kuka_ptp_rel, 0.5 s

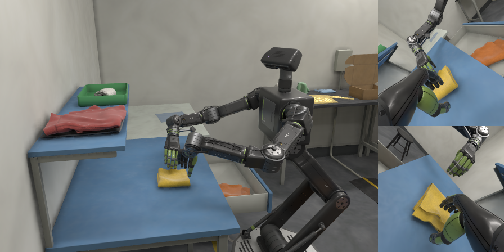R joints 67 14 -61 62 -90 62 123, 591 25 877, 17 15 -97, 3 99 15, 73, tips 15 3 125, 21 91 126, 4 90 125, -13 91 121, -27 89 109. L joints 69 47 -56 73 111 -81 -75, 543 231 937, 13 -15 -98, 5 99 -14, 46, tips 15 -16 124, 21 -78 125, 4 -77 126, -13 -78 121, -28 -80 110. Torso joints 379. Base. Camera 725 1529 1574, -13 -94 -31, -99 15 -1

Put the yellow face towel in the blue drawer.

R: PTP_REL {A1 -0.58, A2 -2.38, A3 -0.72, A4 -2.71, A5 -0.62, A6 -1.53, A7 -0.70}
R: GRIP(73.8)
L: GRIP(46.5)
